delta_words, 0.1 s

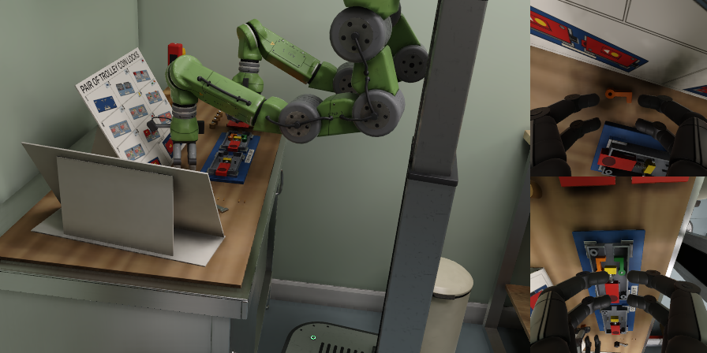R -29 546 1585, -4 98 -20, 99 2 -12, 21, tips 18 -19 130, 18 19 131, -18 19 131, -18 -18 131. L -171 597 1336, 0 100 0, -16 0 99, 47, tips 18 31 131, 18 -32 131, -18 -32 130, -18 31 131. Base. Camera 621, 3 41 91, 100 -6 0

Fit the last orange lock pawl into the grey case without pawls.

R right 0 close 1t500500500i500500500m500500500r500500500 L down 10 tipaway 0 close 1t500500500i500500500m500500500r500500500 B500500500
